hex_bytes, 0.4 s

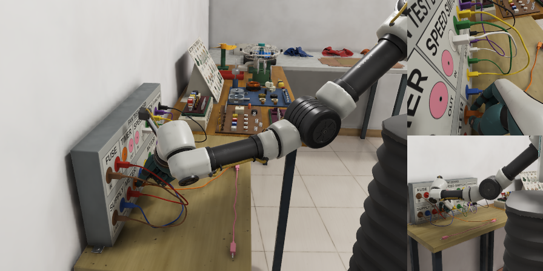R -164 469 732, -69 73 1, 36 33 87, 0, tips 11 39 123, 16 61 126, 7 45 62, -10 43 56, -22 42 51. Base. Camera 532, 0 42 91, 100 0 0

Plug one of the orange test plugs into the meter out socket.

7DC81C7657F17E97D7DC881875D8117F38607F980080D8328017D882B8097D98257FB8027FE
